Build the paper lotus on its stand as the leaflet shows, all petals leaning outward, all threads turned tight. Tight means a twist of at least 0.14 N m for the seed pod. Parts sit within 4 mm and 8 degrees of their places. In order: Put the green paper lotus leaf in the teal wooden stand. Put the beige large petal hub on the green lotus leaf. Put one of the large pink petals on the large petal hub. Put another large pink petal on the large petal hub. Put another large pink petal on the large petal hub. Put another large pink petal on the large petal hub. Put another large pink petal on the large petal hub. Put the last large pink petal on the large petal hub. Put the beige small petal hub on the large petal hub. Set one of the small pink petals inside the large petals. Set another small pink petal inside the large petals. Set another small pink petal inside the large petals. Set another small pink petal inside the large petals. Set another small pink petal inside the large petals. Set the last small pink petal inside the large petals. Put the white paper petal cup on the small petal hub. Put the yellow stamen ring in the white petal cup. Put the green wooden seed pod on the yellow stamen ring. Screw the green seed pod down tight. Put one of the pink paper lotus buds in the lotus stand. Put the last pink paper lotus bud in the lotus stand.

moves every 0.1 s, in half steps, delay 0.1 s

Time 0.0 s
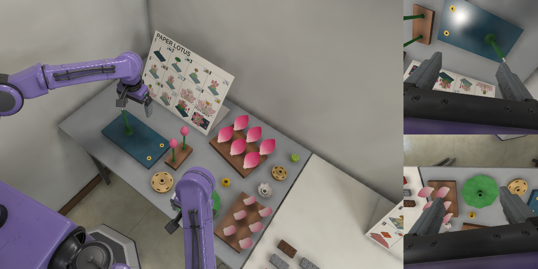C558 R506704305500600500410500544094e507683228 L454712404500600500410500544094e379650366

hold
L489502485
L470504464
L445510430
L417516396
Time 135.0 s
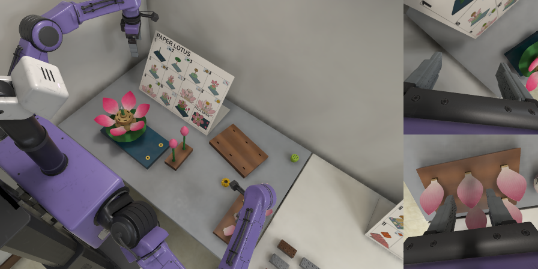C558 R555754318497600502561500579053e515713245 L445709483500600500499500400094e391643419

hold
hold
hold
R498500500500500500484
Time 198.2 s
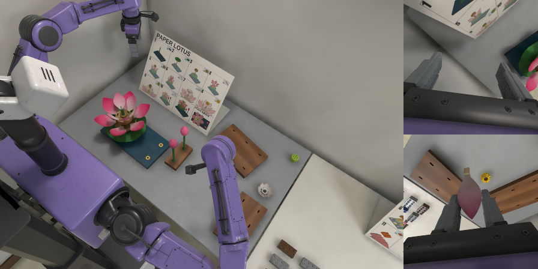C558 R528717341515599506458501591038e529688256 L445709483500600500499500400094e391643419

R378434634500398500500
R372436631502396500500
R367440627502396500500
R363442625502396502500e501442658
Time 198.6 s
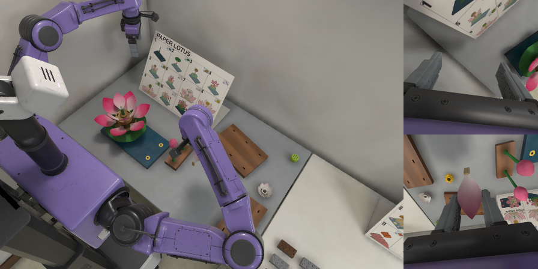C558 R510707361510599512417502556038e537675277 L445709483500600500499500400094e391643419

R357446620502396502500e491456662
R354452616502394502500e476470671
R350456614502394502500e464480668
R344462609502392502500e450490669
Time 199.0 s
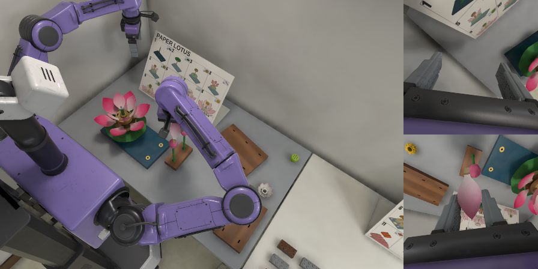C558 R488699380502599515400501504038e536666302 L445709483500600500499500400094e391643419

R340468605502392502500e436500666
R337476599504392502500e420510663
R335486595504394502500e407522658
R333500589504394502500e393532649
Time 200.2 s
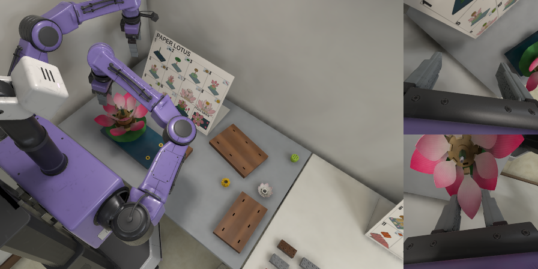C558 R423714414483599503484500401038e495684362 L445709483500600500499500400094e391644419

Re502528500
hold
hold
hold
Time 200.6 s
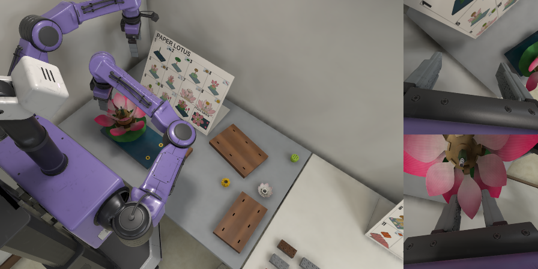C558 R422721414483598503486501401038e495690362 L445709483500600500499500400094e391643419

hold
R502504502502504502500
R504508504504508502500
R504512504
R502514504502506502500
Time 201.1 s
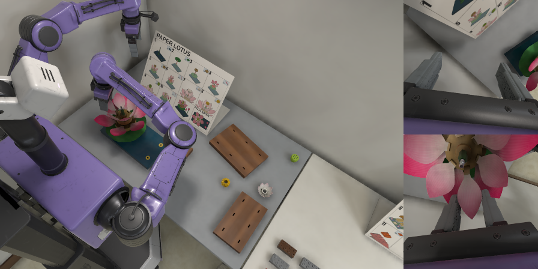C558 R422721415482598505484502401038e495691362 L445709483500600500499500400094e391643419

R500516502
R500518500
R500520498500498500500e502518498
R500520496500496500500e498522500
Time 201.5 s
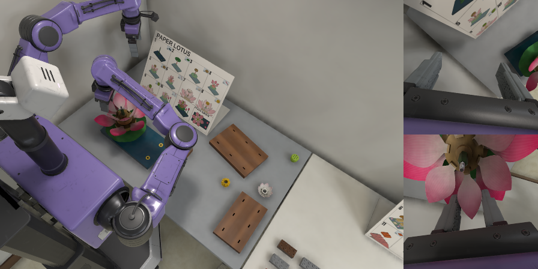C558 R422724415481598506482502402038e496692361 L445709483500600500499500400094e391643419

R500520496500492500500e500524498
R498516496500490500500
hold
R500504498
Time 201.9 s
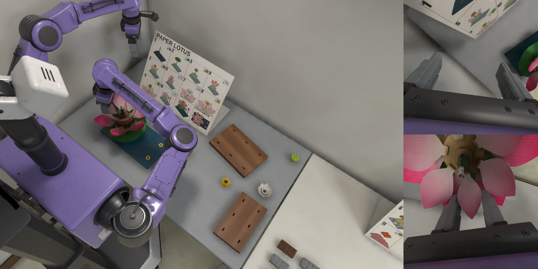C558 R422727414481598505486502401038e496696361 L445709483500600500499500400094e391643419

hold
hold
R500500498500500500510
hold
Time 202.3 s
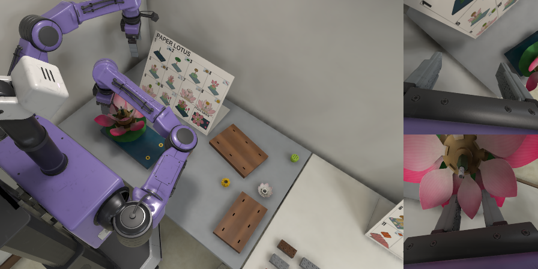C558 R422727414481598505487502401038e496696361 L445709483500600500499500400094e391643419

R500500500
hold
hold
hold
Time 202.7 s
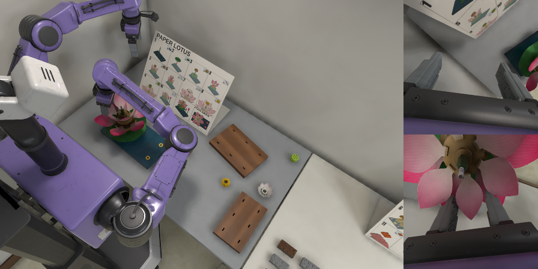C558 R422727414481598505487502401048e496696361 L445709483500600500499500400094e391643419

R500474500
R500450498
R504426498e498450506
R510418495500504500500e504446498
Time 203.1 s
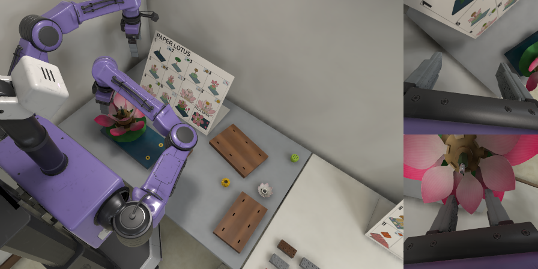C558 R423723414481598505487502401048e496694361 L445709483500600500499500400094e391643419

R541426483500516498500e531450484
R578442467500532498500e567452465
R622458452498548496500e605460437
R651474438498560496500e624460413
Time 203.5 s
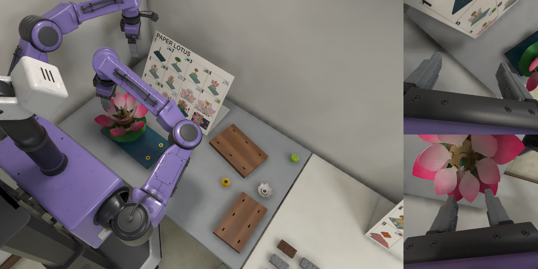C558 R429712412483598507478503403048e499686360 L445709483500600500499500400094e391644419

R667486432496566496500e628470397
R671496428494570496522e625474378
R672502426494570496500e611482371
R674510426492570495500e598486365
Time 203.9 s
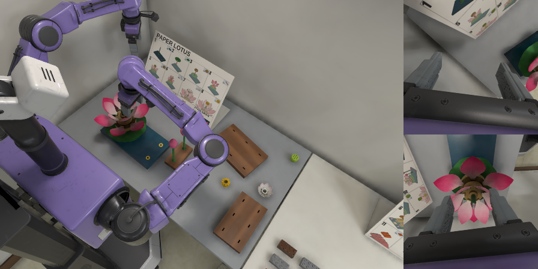C558 R454710402487599511446502416070e519681345 L445709483500600500499500400094e391643419

R674514426492570495500e586494358
R676518426492570495500e570496357
R674520424492570495500e558504354
R674524424492570495500e544508357
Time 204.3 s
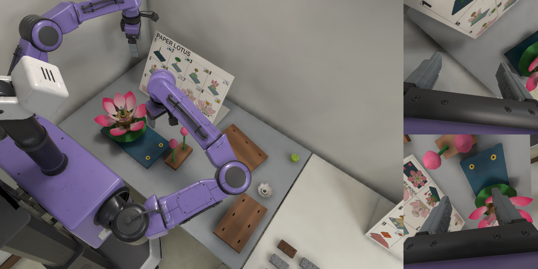C558 R480711391493599511419501441070e533680324 L445709483500600500499500400094e391643419

R674528424492570497500e532510358
R674532426492570497500e522516365
R672534426492570499500e511516376
R670538424492570499500e502520384
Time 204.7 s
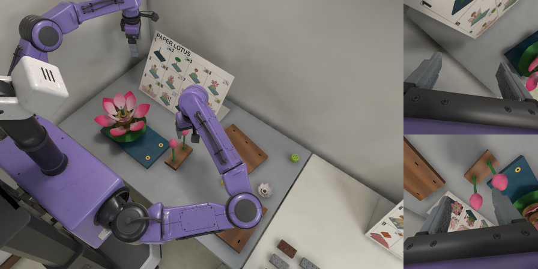C558 R507715380498600510403501474070e539681302 L445709483500600500499500400094e391643419

R670542424492570499500e497524396
R670548424494570500500
R668552426494568500500
R666558425494568500500
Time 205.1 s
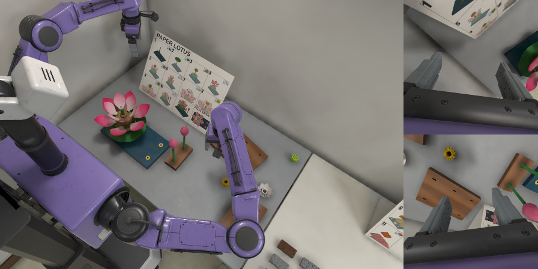C558 R532721369501600506401500511070e540685285 L445709483500600500499500400094e391643419

R662566427492566499500
R657572429494564502500
R651584432494562502500e496522474
R645596434496560502500e497524486
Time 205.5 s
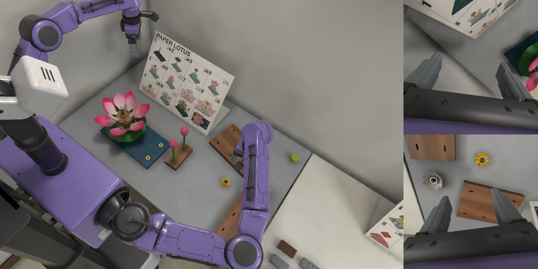C558 R557731358501600503410500544070e538687276 L445709483500600500499500400094e391643419

R630612441496554502500e498530500
R614624450496546500500
R581620464498532500500
R552604478498520498500
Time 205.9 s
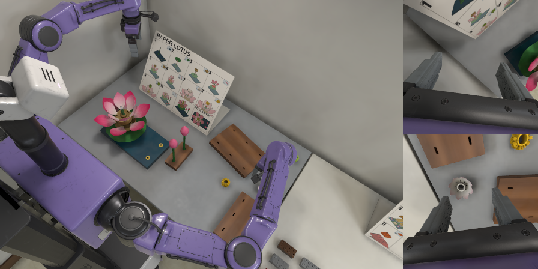C558 R577748350500600500426500568070e538691275 L445709483500600500499500400094e391643419

R525570488
R510538497500504498500
R502516498
hold
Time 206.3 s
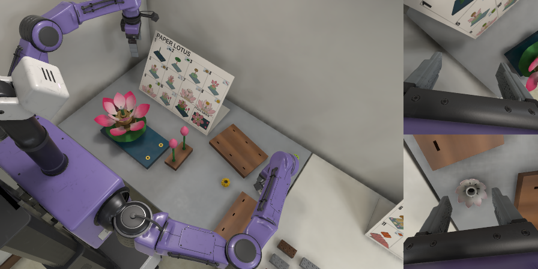C558 R582759347500600500431500572070e538694276 L445709483500600500499500400094e391643419

hold
hold
R502512502
R502522504
R502534504
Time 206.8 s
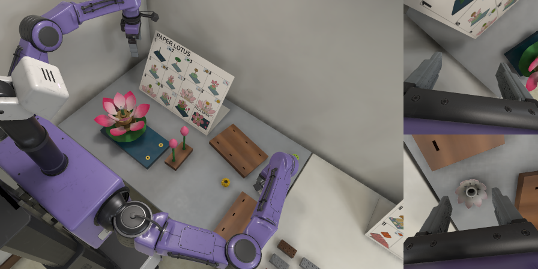C558 R582759347500600500431500572070e538694276 L445709483500600500499500400094e391644419

R502534504
R502526500
R500514500
hold
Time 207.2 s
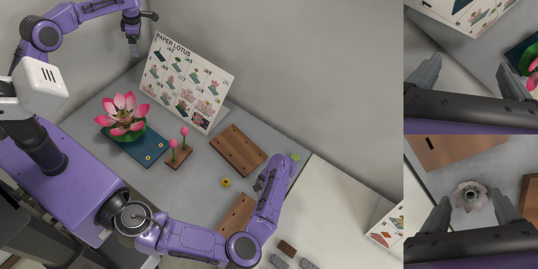C558 R582764348500600500431500572070e538695278 L445709483500600500499500400094e391644419

hold
hold
R500500500500500500485
hold
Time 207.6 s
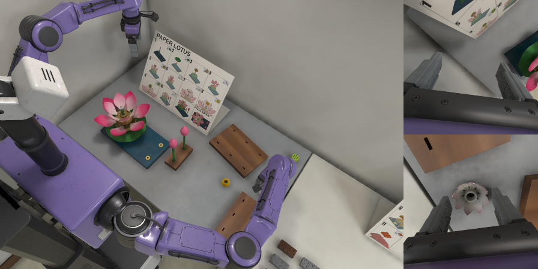C558 R582765348500600500431500572065e538695278 L445709483500600500499500400094e391644419

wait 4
R500500500500500500496
R500500500500500500509
R498484500
R498456502
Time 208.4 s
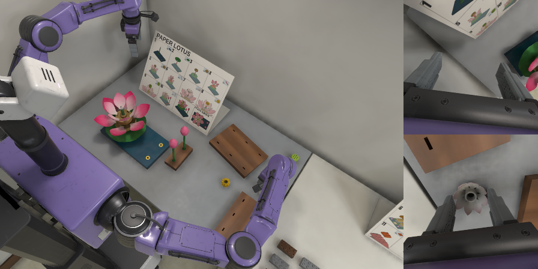C558 R582765348500600500431500572056e538695278 L445709483500600500499500400094e391644419

R483418509
R459382519500496500500
R428364533500492500500e501472490
R399362545500488500500e502476496
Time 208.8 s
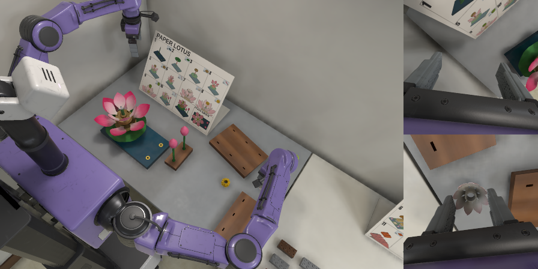C558 R579753350500600500430500572056e538693276 L445709483500600500499500400094e391644419

R374372553500486500509
R359386560498484502500
R349398566498482502500
R343410571498480502500
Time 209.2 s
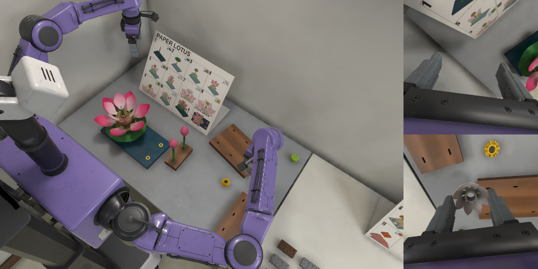C558 R560733358501600500425500566056e538689276 L445709483500600500499500400094e391643419

R337418573500480500500e510468563
R333426572500480500500e509468577
R331432572500480500500
R330438574500480502500
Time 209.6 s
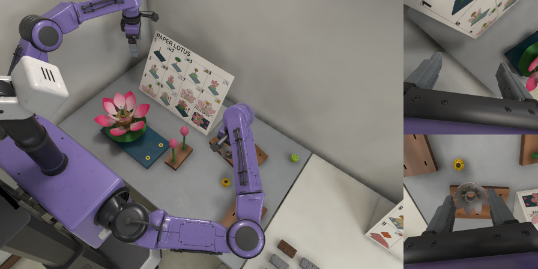C558 R536721369501600500419501558056e539684285 L445709483500600500499500400094e391643419

R328444576500480502500
R326448576500480502500e482446619
R324452576500480502500e471448626
R324454576500480502500e459450633
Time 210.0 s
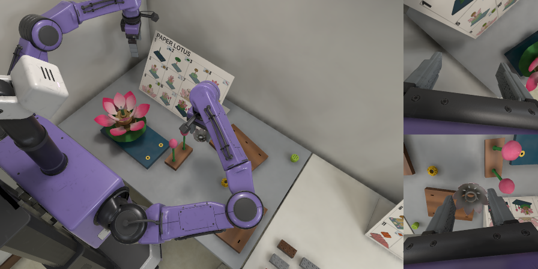C558 R510712380501600500413501549056e539675301 L445709483500600500499500400094e391643419

R324458578500480502500e444450636
R322464578502478502500e430452637
R320470578502478502500e416458636
R318476579502478502500e402462633
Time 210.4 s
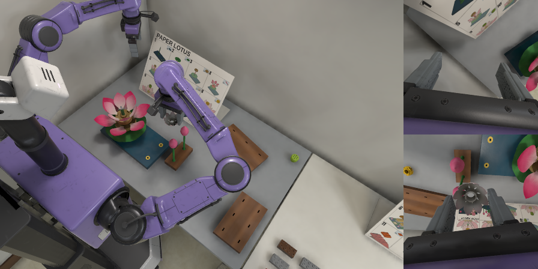C558 R484705392501600499408501540056e531668322 L445709483500600500499500400094e391643419

R320482580502480500500e391474631
R318490579502480500500e377482624
R326504574502480502500e376496612
R343522567502482502500e381510596
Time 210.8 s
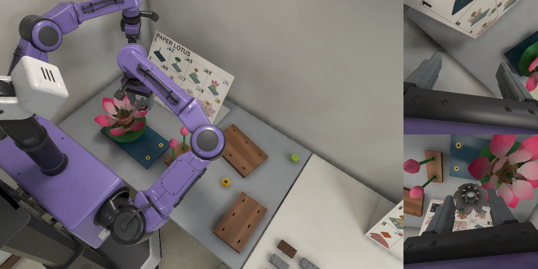C558 R456703404501600499404501530056e515662342 L445709483500600500499500400094e391643419

R376540553502484502500e407524574
R419554534e442534550
R457552519
R483536507
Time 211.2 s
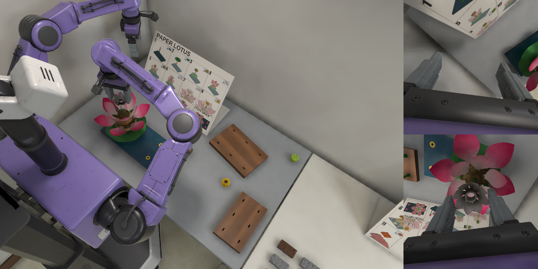C558 R438708412501600500402501522056e499664355 L445709483500600500499500400094e391643419

hold
hold
hold
hold
hold
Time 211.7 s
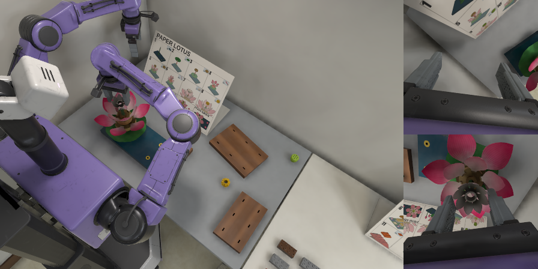C558 R437712412500600500402500522056e498667356 L445709483500600500499500400094e391643419

R500512500
R500524502
R498536502
R500542500e506528506
R500546500
